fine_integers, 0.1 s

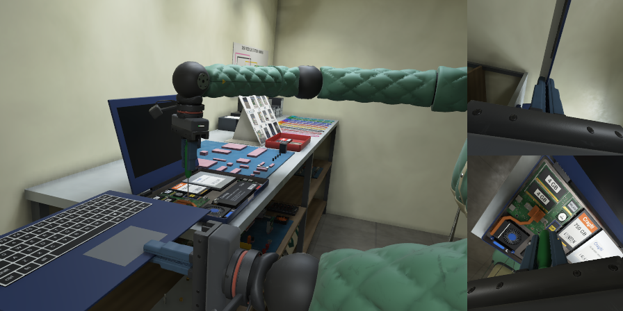R 808 237 108, 0 0 -100, 84 -54 0, 17. L 653 613 88, 100 0 0, 0 0 100, 3. Base. Camera 392 999 343, 35 -91 -23, -93 -37 6
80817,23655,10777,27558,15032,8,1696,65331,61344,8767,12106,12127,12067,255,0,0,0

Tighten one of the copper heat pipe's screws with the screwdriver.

80889,23619,10513,29327,11176,-15,0,65354,61354,8819,12021,12054,12114,0,3,-2,-2
